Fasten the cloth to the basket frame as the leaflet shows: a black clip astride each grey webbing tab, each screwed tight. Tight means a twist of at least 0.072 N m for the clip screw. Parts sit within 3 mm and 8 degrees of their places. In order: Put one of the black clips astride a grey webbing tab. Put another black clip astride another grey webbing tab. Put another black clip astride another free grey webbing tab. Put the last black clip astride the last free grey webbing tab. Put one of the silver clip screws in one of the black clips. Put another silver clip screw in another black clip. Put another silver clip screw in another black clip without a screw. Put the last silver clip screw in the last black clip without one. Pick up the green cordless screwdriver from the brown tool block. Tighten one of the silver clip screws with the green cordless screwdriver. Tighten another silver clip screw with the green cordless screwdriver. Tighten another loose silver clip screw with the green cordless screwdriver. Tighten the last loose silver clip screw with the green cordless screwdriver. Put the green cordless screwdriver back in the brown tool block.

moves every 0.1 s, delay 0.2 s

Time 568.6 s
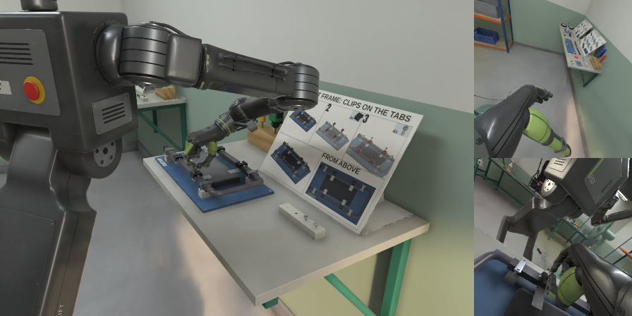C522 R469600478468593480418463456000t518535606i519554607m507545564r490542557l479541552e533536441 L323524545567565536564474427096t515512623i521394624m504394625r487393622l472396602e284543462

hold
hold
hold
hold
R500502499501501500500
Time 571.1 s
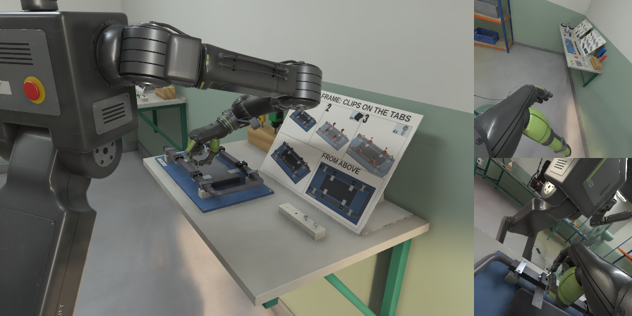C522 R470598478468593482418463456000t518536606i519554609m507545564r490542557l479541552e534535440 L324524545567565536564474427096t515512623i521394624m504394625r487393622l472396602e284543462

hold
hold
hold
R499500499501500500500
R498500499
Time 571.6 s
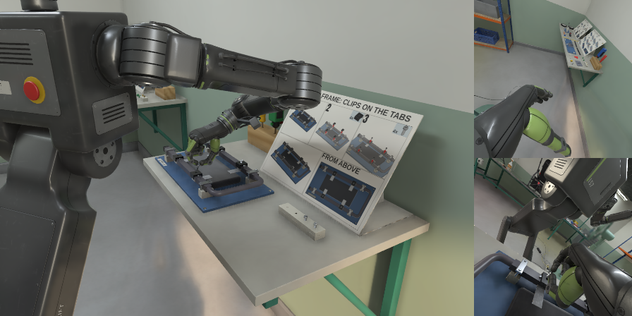C522 R471598478469593482418464456000t518536606i519554609m507545564r490542557l479541552e534535440 L324524545567565536564474427096t515512623i521394624m504394625r487393622l472396602e284543462

R497501499
R497502499
R497502499
R498501500
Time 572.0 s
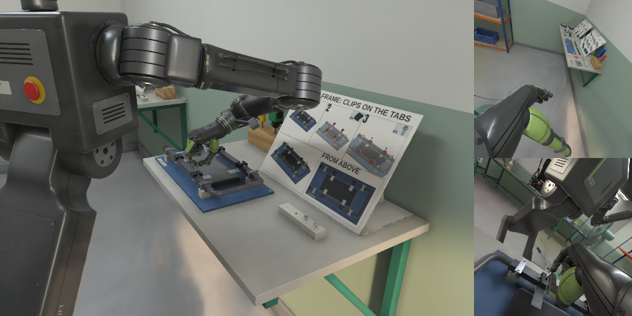C522 R470599478469593482418464455000t518536606i519554609m507545564r490542557l479541552e533536440 L324524545567565536564474427096t515512623i521394624m504394625r487393622l472396602e284543462

R498501499
R499501499
R499501499
R500501499
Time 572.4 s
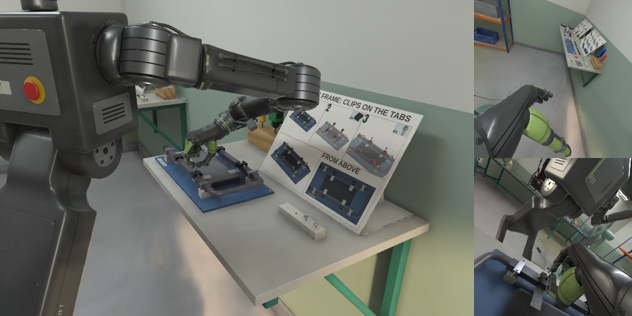C522 R469600478469593482418464455000t518536606i519554609m507545564r490542557l479541552e533536440 L324524545567565536564474427096t515512623i521394624m504394625r487393622l472396602e284543462

R501503499
R501499499
hold
R500499499
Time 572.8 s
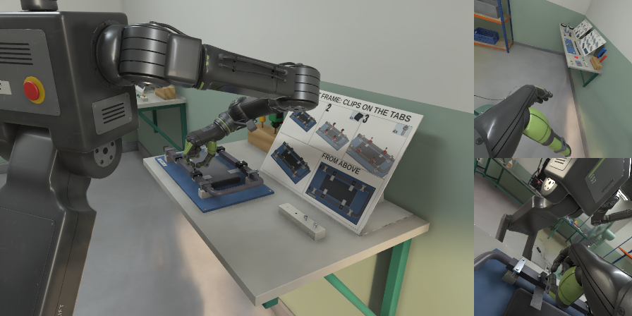C522 R468600478469593482418464455000t518536606i519554608m507545564r490542557l479541552e533537440 L324524545567565536564474427096t515512623i521394624m504394625r487393622l472396602e284543462

hold
hold
hold
R500498499
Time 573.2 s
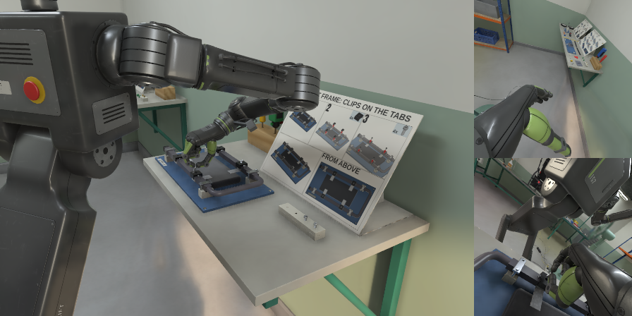C522 R468600478469593482418464455000t518536606i519554608m507545564r490542557l479541552e533537440 L324524545567565536564474427096t515512623i521394624m504394625r487393622l472396602e284543462

R501496499
R504495499
R506495499
R505496499
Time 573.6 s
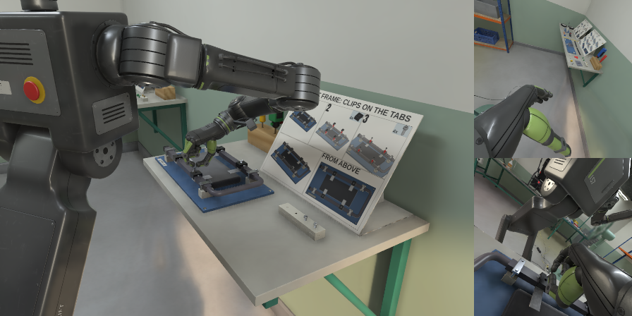C522 R469599478469593482418464455000t518536606i519554608m507545564r490542557l479541552e533536440 L324524545567565536564474427096t515512623i521394624m504394625r487393622l472396602e284543462

hold
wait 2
R502500498
R504500498
hold
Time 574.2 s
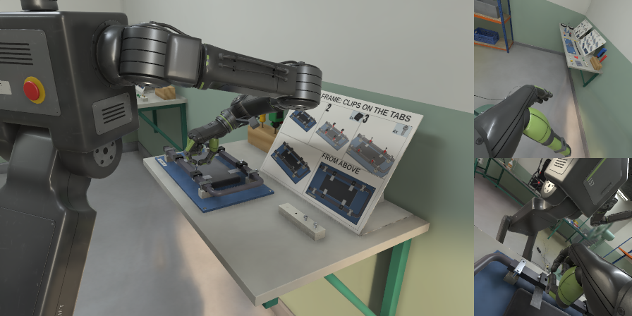C522 R470598478469593482418464455000t518536606i519554608m507545564r490542557l479541552e534536439 L324524545567565536564474427096t515512623i521394624m504394625r487393622l472396602e284543462

hold
hold
R500500499
R499501498
R498502498500501500500
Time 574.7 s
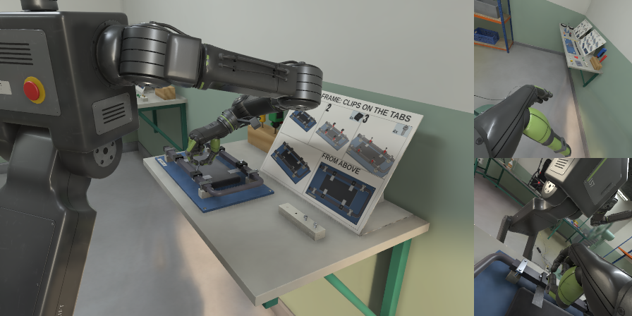C522 R471598478469593482418464455000t518536606i519554608m507545564r490542557l479541552e534536439 L324524545567565536564474427096t515512623i521394624m504394625r487393622l472396602e284543462

R497502499
R497502499500500500500
R498501499
R498501499
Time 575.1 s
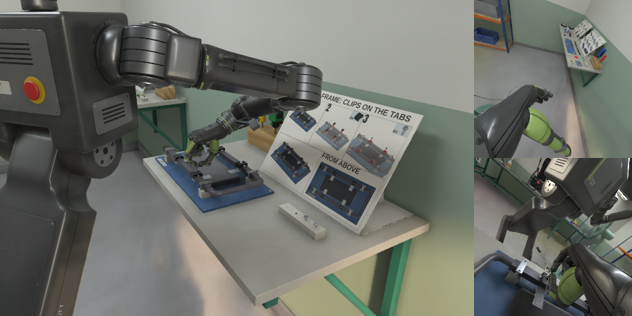C522 R470599478469593482418464456000t518536606i519554608m507545564r490542557l479541552e533536439 L324524545567565536564474427096t515512623i521394624m504394625r487393622l472396602e284543462

R498501499
R499501499
R500501499
R501502499
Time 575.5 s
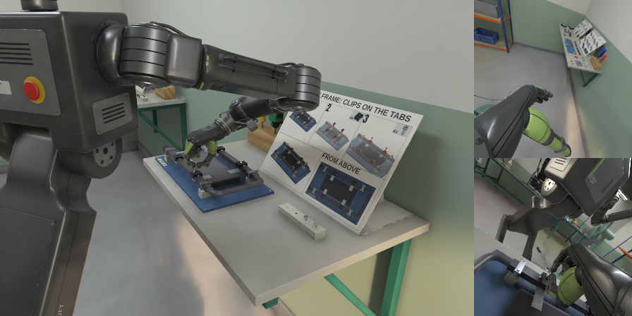C522 R469600478469593482418464456000t518536606i519554608m507545564r490542557l479541552e533537440 L324524545567565536564474427096t515512623i521394624m504394625r487393622l472396602e284543462

R500499499
hold
hold
hold
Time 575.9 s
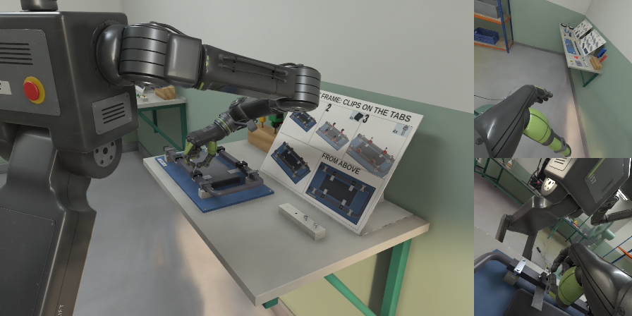C522 R469600478469593482418464456000t518536606i519554608m507545564r490542557l479541552e533537440 L324524545567565536564474427096t515512623i521394624m504394625r487393622l472396602e284543462

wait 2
R501498499
R501497499
R504495499
R506495498
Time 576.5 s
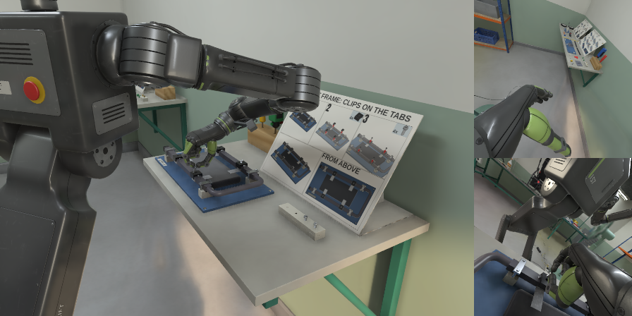C522 R469599478469593482418464456000t518536606i519554608m507545564r490542557l479541552e533537440 L324524545567565536564474427096t515512623i521394624m504394625r487393622l472396602e284543462

hold
R502499499
hold
Rt501504498i501495497
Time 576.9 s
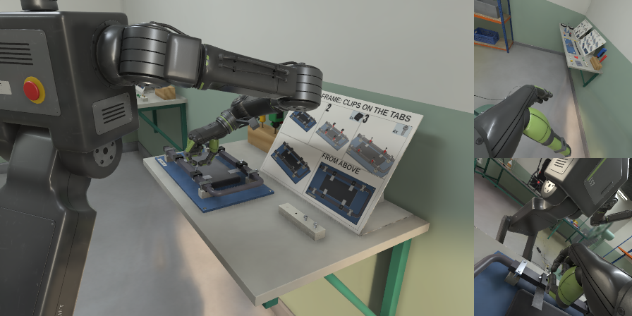C522 R470598478469593482418464456000t518536606i519554608m507545564r490542557l479541552e534536439 L324524545567565536564474427096t515512623i521394624m504394625r487393622l472396602e284543462

hold
R501499500
R503498501
hold
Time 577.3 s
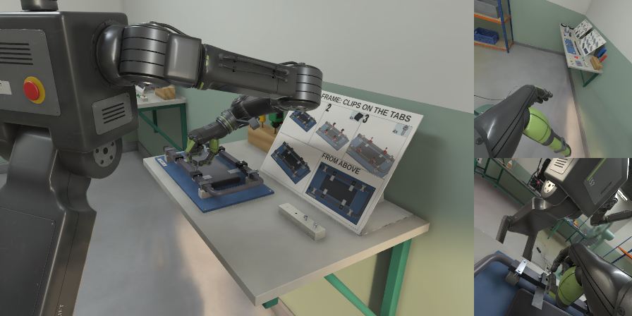C522 R470598478469593482418464456000t518535606i519554608m507545564r490542557l479541552e534536439 L324524545567565536564474427096t515512623i521394624m504394625r487393622l472396602e284543462

R501499499500500499500
hold
hold
R500498499504500495500
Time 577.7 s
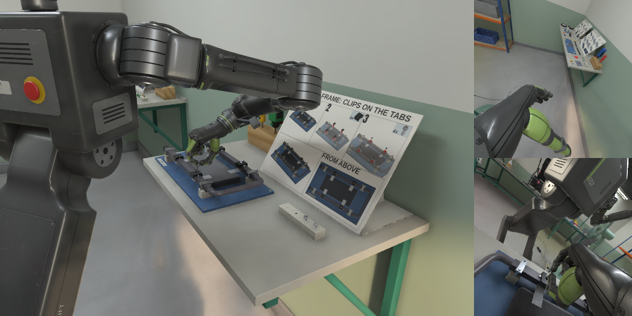C522 R471598478470594482417465456000t518535606i519554608m507545564r490542557l479541552e534536439 L324524545567565536564474427096t515512623i521394624m504394625r487393622l472396602e284543462

R499497499508500489500
R498497499510500486500
R498499499509501485500
R498500499509501486500
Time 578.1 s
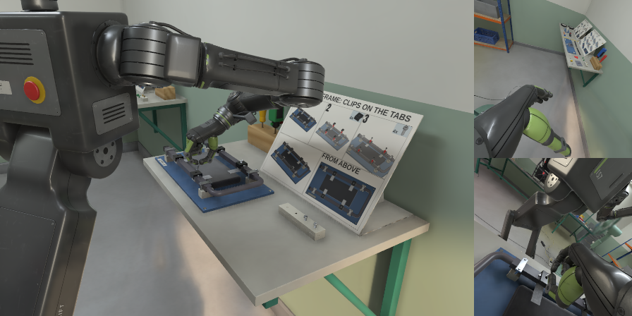C522 R471598478482598491414480453000t518535606i519554608m507545564r490542557l479541552e535533438 L324524545567565536564474427096t515512623i521394624m504394625r487393622l472396602e284543462

R498501499509500487500
R499501499505500492500
R500500499502500497500
hold
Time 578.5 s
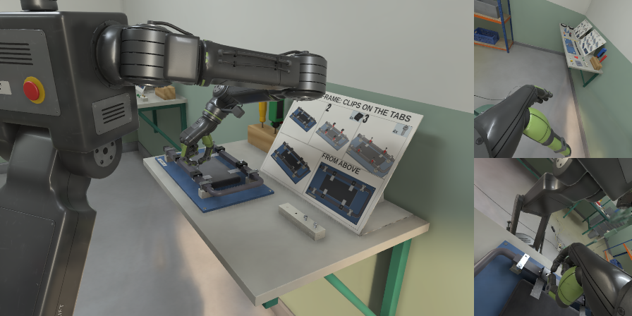C522 R470598479500600502412501453000t518535606i519554608m507545564r490542557l479541552e535530438 L323524545567565536564474427096t515512623i521394624m504394625r487393622l472396602e284543462

hold
hold
R499500499498500501500
R498501499497500501500
R497502499
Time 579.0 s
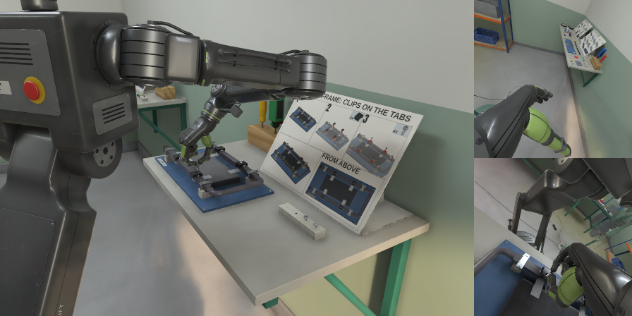C522 R470598479501600502412502453000t518535606i519554608m507545564r490542557l479541552e535530438 L324524545567565536564474427096t515512623i521394624m504394625r487393622l472396602e284543462

R498502499
R499502499e499498503
hold
R500501500
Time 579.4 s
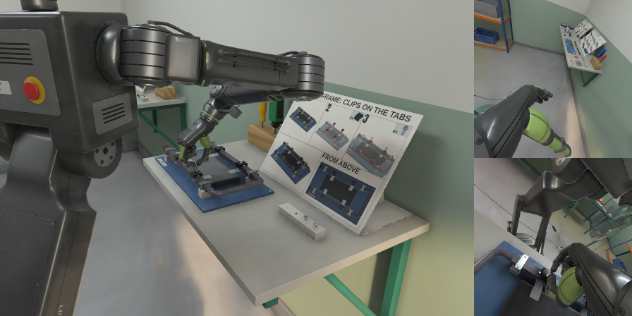C522 R469599479500600500412500453000t518535606i519554608m507545564r490542557l479541552e535531439 L324524545567565536564474427096t515512623i521394624m504394625r487393622l472396602e284543462

R499502500
hold
R501499499
R501499499
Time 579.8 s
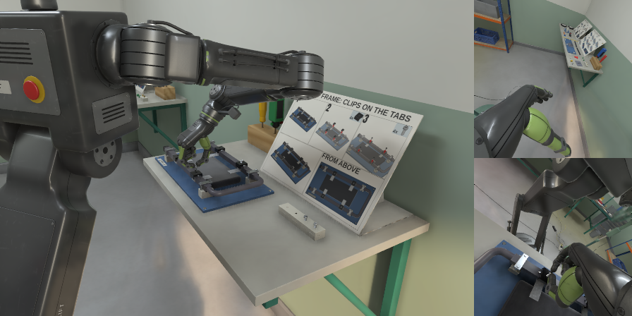C522 R469600479500600500412500453000t518535606i519554608m507545564r490542557l479541552e534530440 L324524545567565536564474427096t515512623i521394624m504394625r487393622l472396602e284543462

hold
hold
hold
hold
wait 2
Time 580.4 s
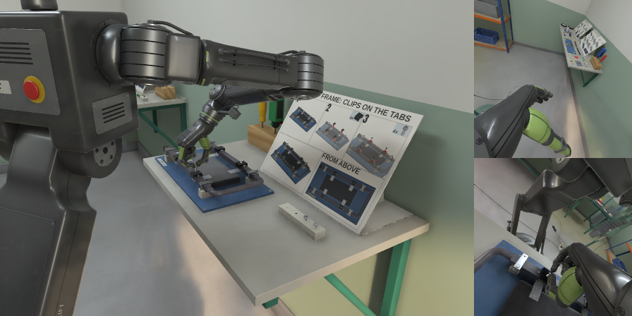C522 R469600479500600500412500453000t518535606i519554608m507545564r490542557l479541552e534530440 L324524545567565536564474427096t515512623i521394624m504394625r487393622l472396602e284543462

R501499498
hold
R501500499
hold
R501501499
R501502499
R500502499
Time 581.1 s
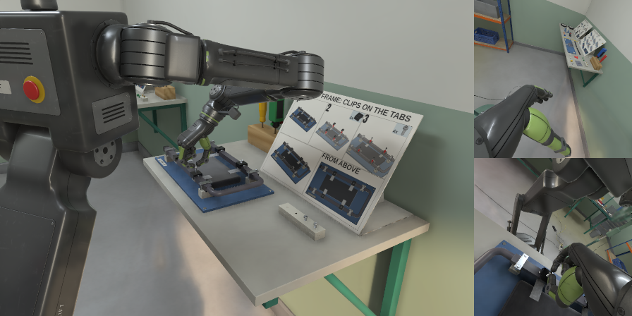C522 R469600479500600500412500453000t518535606i519554608m507545564r490542557l479541552e535530440 L324524545567565536564474427096t515512623i521394624m504394625r487393622l472396602e284543462

R500502499
R501503499
R501503499
R500503499
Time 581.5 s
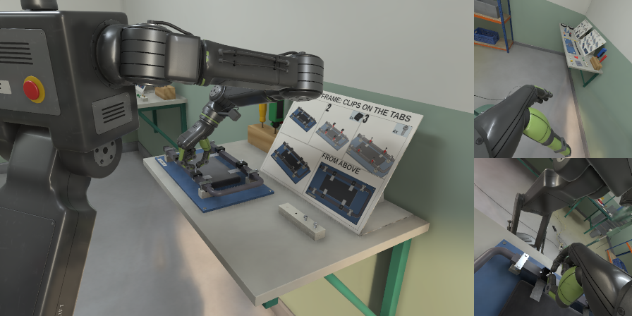C522 R469601479500600500412500453000t518535606i519554608m507545564r490542557l479541552e534531440 L324524545567565536564474427096t515512623i521394624m504394625r487393622l472396602e284543462

R500502499
hold
hold
Ri500497498
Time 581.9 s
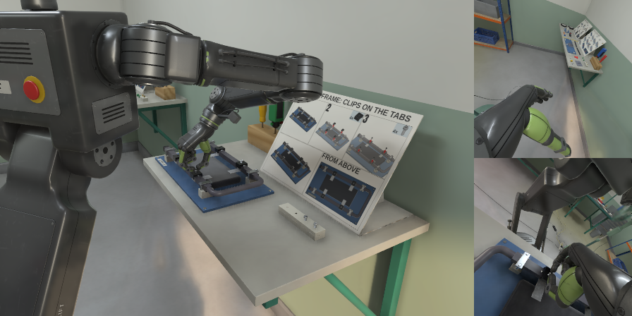C522 R469603479500600500412500453000t518535607i519554608m507545564r490542557l479541552e534532440 L324524545567565536564474427096t515512623i521394624m504394625r487393622l472396602e284543462

Rt500502499i500499499
Rt500499500i500501500
Rt500497500i500503500
Rt500495500i500505500
Rt500495500i499509500m500499504r500498502l500499502
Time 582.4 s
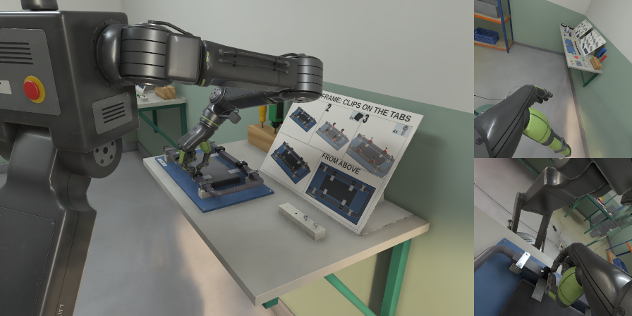C522 R469603479500600500412500453000t518534607i519554608m507545564r490542557l479541552e534532440 L324524545567565536564474427096t515512623i521394624m504394625r487393622l472396602e284543462

Rt500498500m500499507r500499504l500499504
Ri499505500m500499507l500499503
Rm500500505r500500502
Rm499500503r500500502l500500502
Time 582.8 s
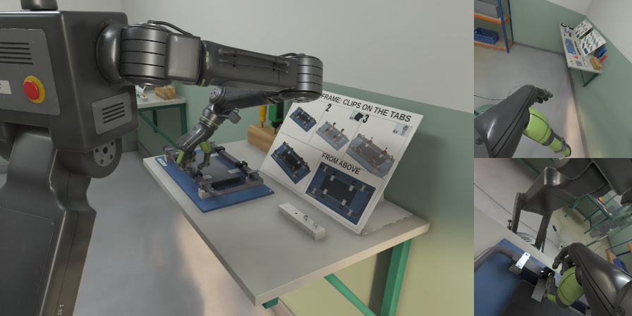C522 R469603479500600500412500453008t518530607i518563608m507543569r490541560l478540555e534532440 L324524545567565536564474427096t515512623i521394624m504394625r487393622l472396602e284543462

Rm499500502
Rr500500502
Rm500500501r500500502l500500502
hold
R502491498r500500502
R504481497501500500500
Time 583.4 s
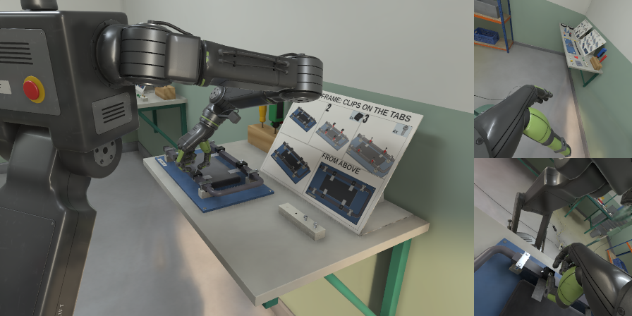C522 R469603479500600500412500453008t518530607i518564608m506543574r490541564l478540558e534532440 L324524545567565536564474427096t515512623i521394624m504394625r487393622l472396602e284543462

R513478490505500499500r500499501l501499501
R524482480508500498500r500499501
R533490473509500497500
R538497469510500495500
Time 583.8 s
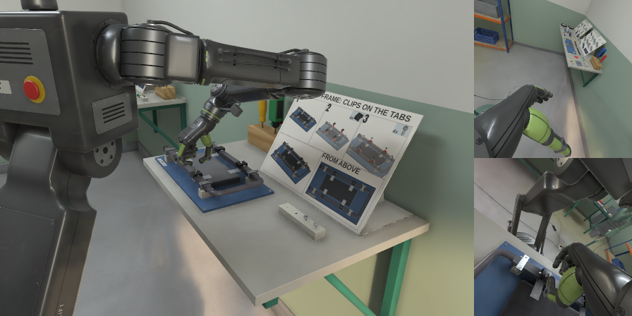C522 R471597477501600503412502453009t518530607i518564608m506543574r490541565l478539559e536529436 L323524546567565536564474427096t515512623i521394624m504394625r487393622l472396602e284543462

R540502468509500493500
R540503468506500491500
R539504469503500491500
R539505470500500492500
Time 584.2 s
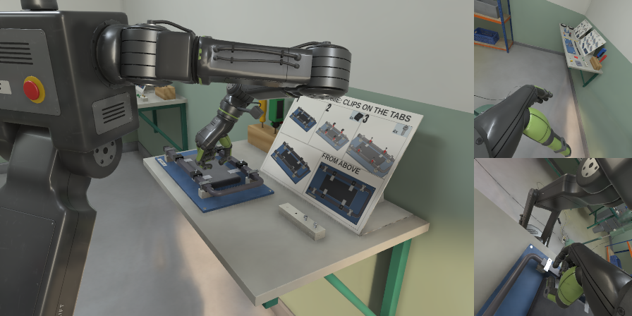C522 R489595464509598518413517454009t518530607i518564608m506543574r490540566l479539560e539522406 L324524545567565536564474427096t515512623i521394624m504394625r487393622l472396602e284543462

R540505471497501494500
R541505472495501496500
R541506472493500499500
R541506471491500502500
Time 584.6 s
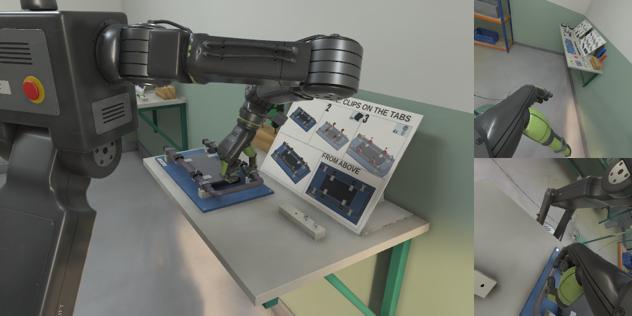C522 R504597453519596519414525455009t518530607i518564608m506543574r490540566l479539560e537519393 L324524545567565536564474427096t515512623i521394624m504394625r487393622l472396602e284543462

R542506472491500506500
R542507472492500509500
R540508473494500510500
R537510475495500510500
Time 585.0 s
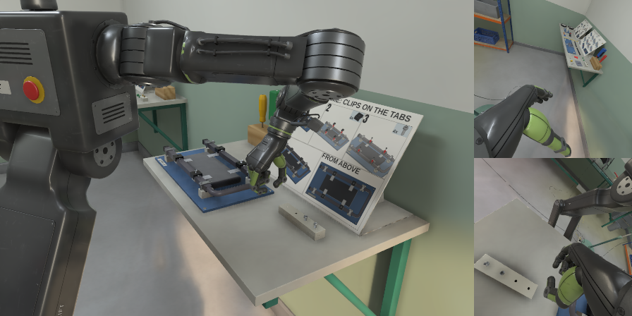C522 R524600438514599507413515452009t518530607i518564608m506543574r490540566l479539560e535517385 L324524545567565536564474427096t515512623i521394624m504394625r487393622l472396602e284543462

R528512481497500507500
R518512488499500504500
R509508494499500502500
hold
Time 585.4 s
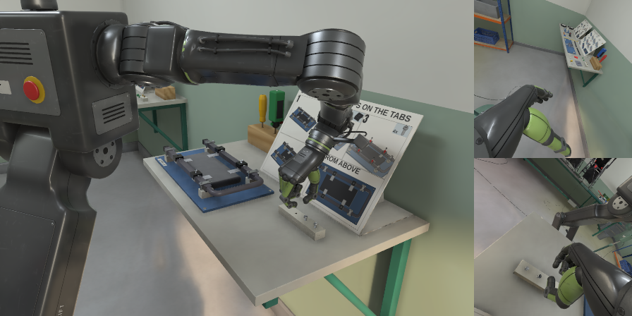C522 R537604429501600501412502452009t518530607i518564608m506543574r490540566l479539560e535518386 L324524545567565536564474427096t515512623i521394624m504394625r487393622l472396602e284543462

R500500500
hold
hold
hold
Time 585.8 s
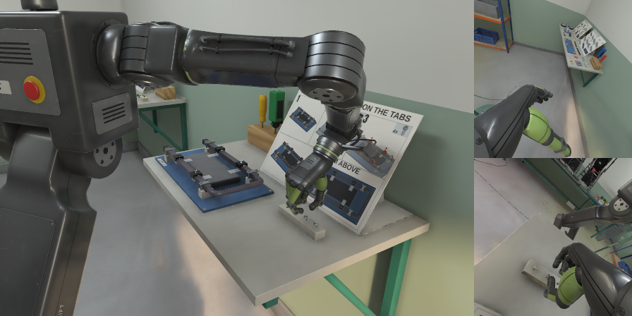C522 R539606428499600500412499452009t518530607i518564608m506543574r490540566l479539560e535518387 L324524545567565536564474427096t515512623i521394624m504394625r487393622l472396602e284543462

R499500501
R499500502
hold
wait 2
R499502500
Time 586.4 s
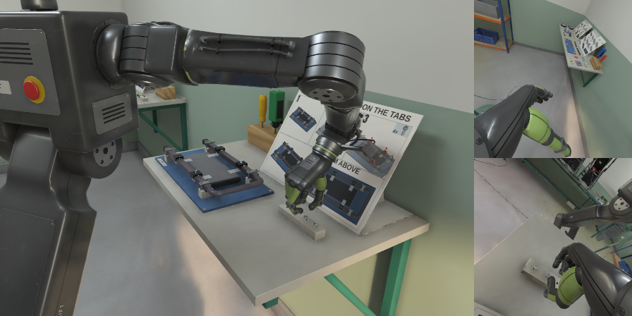C522 R539606428499600500412500452009t518530607i518564608m506543574r490540566l479539560e536518387 L324524545567565536564474427096t515512623i521394624m504394625r487393622l472396602e284543462

R498505501
R498507501499499499500
R499508500
R500507500500500500500
R501505500
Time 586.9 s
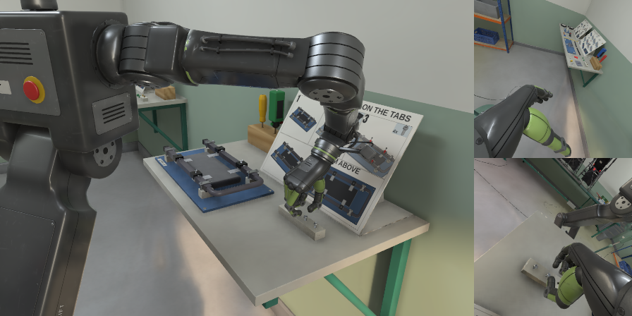C522 R538608428500600500413500452009t518530607i518564608m506543574r490540566l479539560e536519389 L324524545567565536564474427096t515512623i521394624m504394625r487393622l472396602e284543462

hold
hold
R499500500
hold
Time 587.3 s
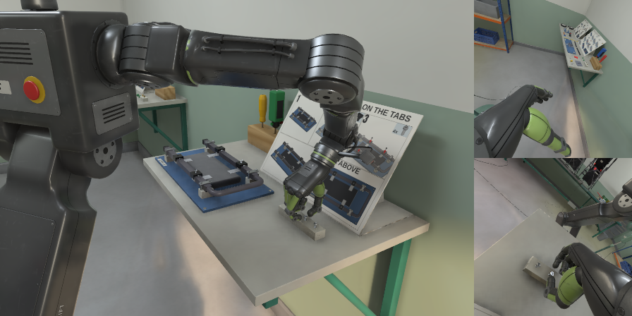C522 R538611428500600500413500452009t518530607i518564608m506543574r490540566l479539560e536520390 L324524545567565536564474427096t515512623i521394624m504394625r487393622l472396602e284543462

Rt500505500i500495500
R500499501
Ri500495500
Ri501495500
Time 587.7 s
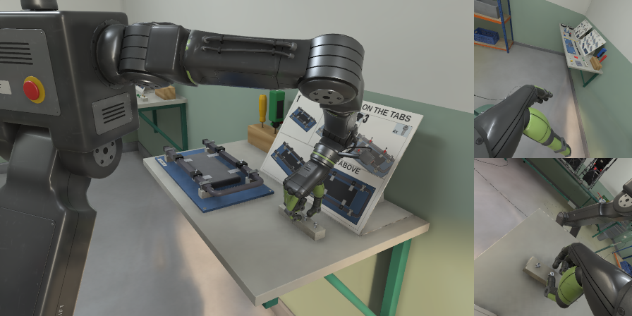C522 R538611428500600500413500452003t518534607i518561608m506543574r490540566l479539560e536520390 L324524545567565536564474427096t515512623i521394624m504394625r487393622l472396602e284543462

Ri501495500
Rt500501500i501495500
Rt500503500i501495500
Rt500500499i500498499
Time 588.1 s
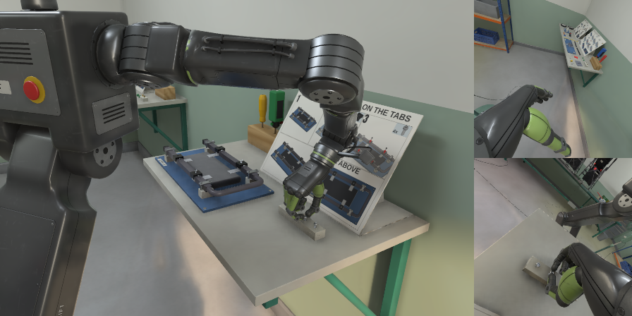C522 R538611428500600500413500452000t518535607i519556608m506543574r490540566l479539560e536520390 L324524545567565536564474427096t515512623i521394624m504394625r487393622l472396602e284543462

Rt500502497i500497497m500500497r500500497l500500498
Rl501500497
Rt500505498i500496498m500500497r500500497
Rm500500497r500500497l501500497
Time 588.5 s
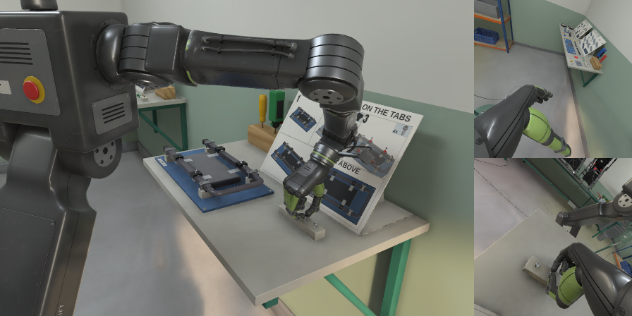C522 R538611428500600500413500452000t518535606i519554607m506543572r490540565l479539559e536520390 L324524545567565536564474427096t515512623i521394624m504394625r487393622l472396602e284543462

Rm500500497r500500497
Rt501504499m500500497r500500497l500500498
hold
Rm500500497r499501498l500501498
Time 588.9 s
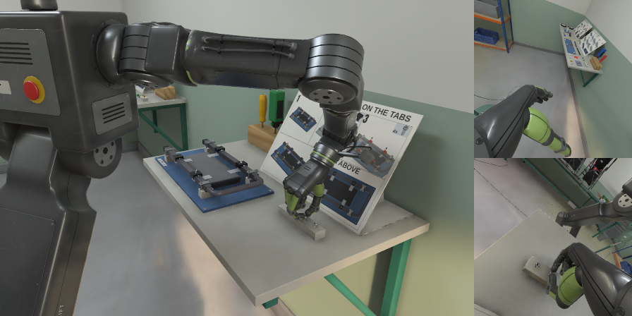C522 R538611428500600500413500452000t517535606i519554608m506543568r491540561l479539555e536520390 L324524545567565536564474427096t515512623i521394624m504394625r487393622l472396602e284543462

R500496500
R500491500
R498484502m500501499r500501499l500501499
R494478507
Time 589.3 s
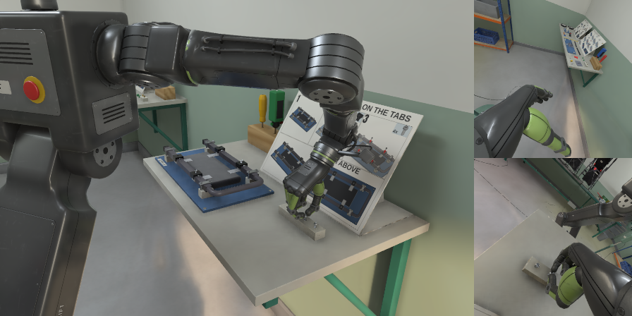C522 R538610428500600500413500451000t518535606i519554608m506543565r490540559l479540553e536519389 L324524545567565536564474427096t515512623i521394624m504394625r487393622l472396602e284543462

R484476518
R474477529r500501499
R470481537
R469485541
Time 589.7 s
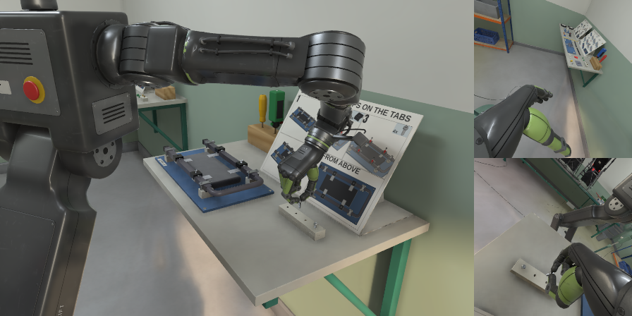C522 R532600435500600500413500451000t518535606i519554608m506544565r490541558l479541553e536518389 L324524545567565536564474427096t515512623i521394624m504394625r487393622l472396602e284543462

R469489542
R470490543
R471492544
R472493544e504507540
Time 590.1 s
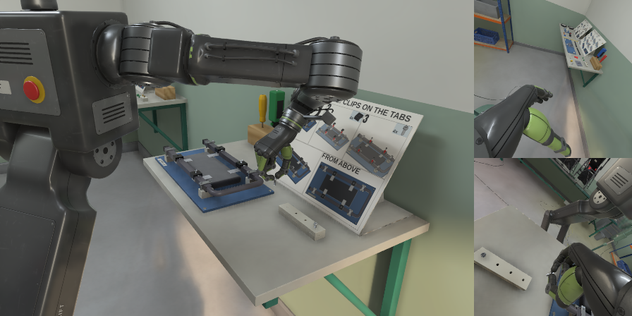C522 R520595451500600499413500451000t518535606i519554608m506544565r490542557l479541552e538521397 L324524545567565536564474427096t515512623i521394624m504394625r487393622l472396602e284543462

R473494545e502505541
R474495545
R475497546
R476498546
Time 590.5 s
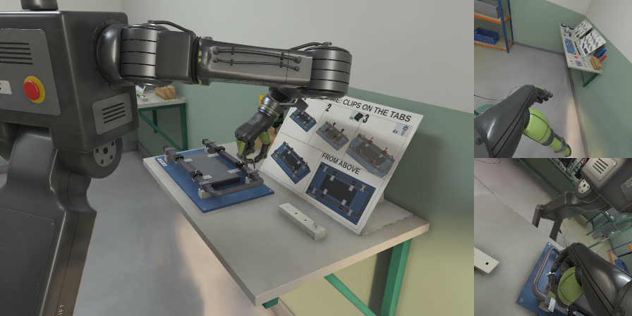C522 R508592470500600499413500451000t518535606i519554608m506544565r490542557l479541552e540524414 L324524545567565536564474427096t515512623i521394624m504394625r487393622l472396602e284543462

R478499546
R479500546
R479500547e483503546
R480501548e479503546
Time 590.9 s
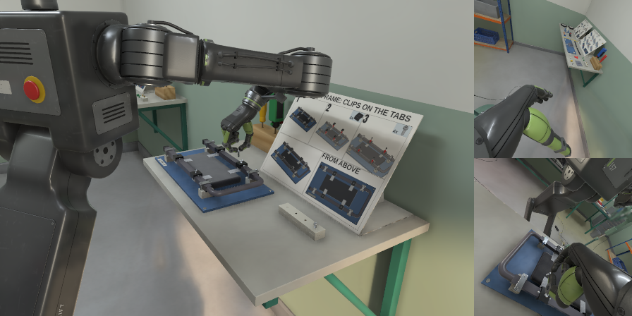C522 R498592490500600499413499451000t518535607i519554608m506544565r490542557l479541552e537528434 L324524545567565536564474427096t515512623i521394624m504394625r487393622l472396602e284543462

R482503548e475504545
R483505547501500500500e471505545
R486506546
R488508541
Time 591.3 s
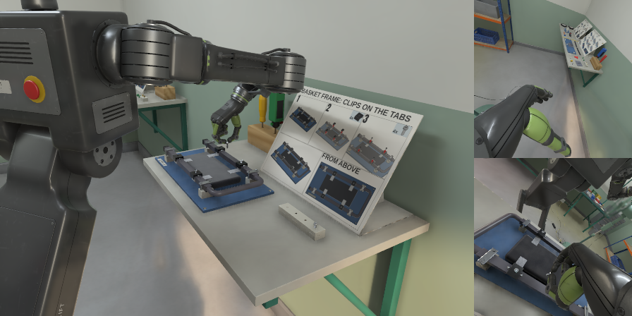C522 R490593512500600499413499451000t518535607i519554608m506544565r490542557l479541552e527530455 L324524546567565536564474427096t515512623i521394624m504394625r487393622l472396602e284543462

R492509531
R496509520
R499506509
hold
